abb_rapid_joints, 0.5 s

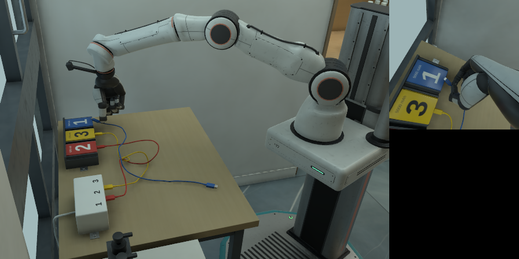R joints 51 63 47 -33 79 54, 538 -584 37, 25 38 -89, -49 -75 -45, 0, tips 23 58 155, 26 74 158, 10 63 92, -14 60 83, -30 58 75. Torso joints 526. Base. Camera 1055 572 773, -55 -66 -52, -78 62 4
MoveAbsJ [50.9,63.3,47.4,-33.0,78.6,54.4], vmax, fine, tool0;
g_MoveTo 0.0;
Set_thumb [23.3,58.3,155.3];
Set_index [26.3,74.4,157.7];
Set_middle [9.6,62.7,92.3];
Set_ring [-14.0,59.8,82.6];
Set_little [-30.4,58.1,74.9];
Set_torso [526.0];
Set_base [0.0,0.0,0.0];

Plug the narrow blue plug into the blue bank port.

Set_thumb [25.3,65.7,151.7];
Set_index [28.4,67.4,153.6];
Set_middle [9.1,63.3,93.0];
Set_ring [-14.0,59.5,83.4];
Set_little [-29.7,57.8,75.8];
